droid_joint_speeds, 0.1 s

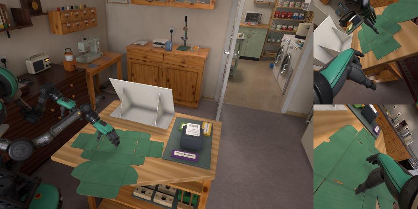R joints 62 -4 -37 65 -5 -91 47, 655 -32 39, -2 -9 -100, 95 -30 1, 96, tips 15 -12 123, 21 106 124, 4 106 125, -13 107 122, -28 104 102. L joints 20 16 -14 140 15 -105 16, 431 138 84, 7 -2 -100, -98 20 -8, 72, tips 15 12 123, 15 -105 124, 6 -43 74, -10 -40 66, -21 -39 60. Torso joints 229. Base. Camera 801 -950 791, 11 86 -49, 99 -11 3

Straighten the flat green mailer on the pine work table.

[0.04, 0.17, -0.34, -0.07, 0.28, 0.14, 0.25, 0.00, 0.000, 0.000, 0.000, 0.000, 0.000, 0.000, 0.000, 0.000, 0.000, 0.000, 0.000, 0.000, 0.000, 0.000, 0.000, -0.01, 0.00, 0.01, 0.01, 0.00, 0.00, 0.00, 0.25, 0.000, 0.000, 0.000, 0.000, 0.000, 0.000, 0.000, 0.000, 0.000, 0.000, 0.000, 0.000, 0.000, 0.000, 0.000, 0.000, 0.000, 0.000, 0.00]
